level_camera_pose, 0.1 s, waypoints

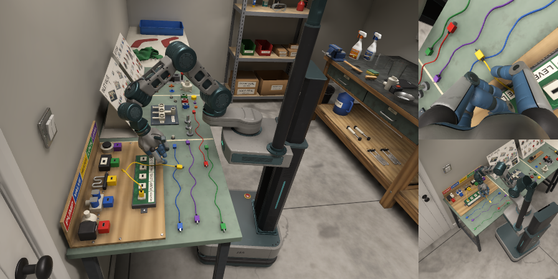R -137 766 884, 45 89 8, -88 46 -14, 0, tips 0 21 129, 20 0 157, 0 -19 96, -20 0 157. Base. Camera 834, 5 59 80, 100 -8 0
R466691471545589508412546486000t500500500i500500500m500500500r500500500 B500500500

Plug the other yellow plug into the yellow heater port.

R466692471545589506412546488000t500507493m500495502r500500498
